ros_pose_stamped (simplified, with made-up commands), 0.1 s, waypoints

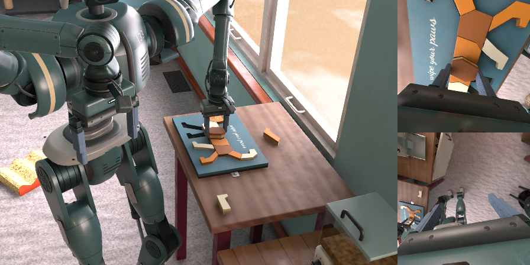R 386 -250 494, 0 0 -100, 0 -100 0, 110. L 74 434 53, 1 0 -100, -50 -87 0, 56. Base. Camera 1052 -715 1070, -56 61 -56, 72 69 3
right_pose: {position: {x: 0.3858, y: -0.2498, z: 0.4944}, orientation: {x: -1.000, y: 0.000, z: 0.000, w: 0.000}}
right_gripper: {position: 0.1100}
left_pose: {position: {x: 0.0742, y: 0.4338, z: 0.0534}, orientation: {x: -0.966, y: 0.257, z: -0.002, w: 0.002}}
left_gripper: {position: 0.0561}
base: {forward: 0.0000, left: 0.0000, turn_left: 0.000}

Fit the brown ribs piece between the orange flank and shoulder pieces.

right_pose: {position: {x: 0.3856, y: -0.2499, z: 0.4945}, orientation: {x: -1.000, y: 0.000, z: 0.000, w: 0.000}}
left_pose: {position: {x: 0.0748, y: 0.4338, z: 0.0460}, orientation: {x: -0.968, y: 0.253, z: -0.002, w: 0.002}}
left_gripper: {position: 0.0515}
base: {forward: -0.0001, left: 0.0000, turn_left: 0.000}
